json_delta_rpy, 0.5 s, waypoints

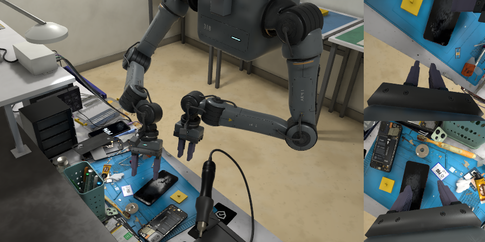R 443 21 56, 33 25 -91, 60 -80 -1, 66. L 274 33 56, 20 4 -98, 37 -93 3, 27. Base. Camera 946 801 910, -53 -63 -57, -76 64 1

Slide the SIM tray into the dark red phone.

{"right": {"position": {"x": 34.8, "y": 36.8, "z": -6.5}, "rotation": {"roll": -7.6, "pitch": 11.8, "yaw": -13.4}, "grip": 0.98}, "left": {"position": {"x": 75.7, "y": -59.8, "z": -19.7}, "rotation": {"roll": -2.4, "pitch": 9.5, "yaw": 12.9}}, "base": {"forward": 0.1, "left": 0.1, "turn_left": 0.0}}
